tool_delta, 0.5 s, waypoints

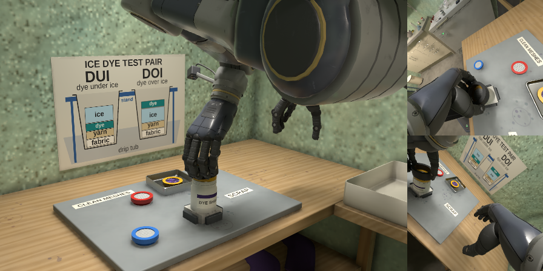R 223 221 893, 0 100 0, -82 0 58, 80, tips 15 -1 124, 21 94 125, 4 94 125, -13 95 122, -27 95 107. L 8 268 765, 5 99 13, 58 -13 80, 52, tips 15 -14 124, 21 -81 126, 4 -80 125, -12 -74 122, -28 -76 109. Base. Camera 398, 1 26 97, 100 -2 0

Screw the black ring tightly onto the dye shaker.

R500500500t500500500i500500500m500500500r500500500l500500500 L499497506506500500485t502481497i499511499m500507498r500500500l500500500
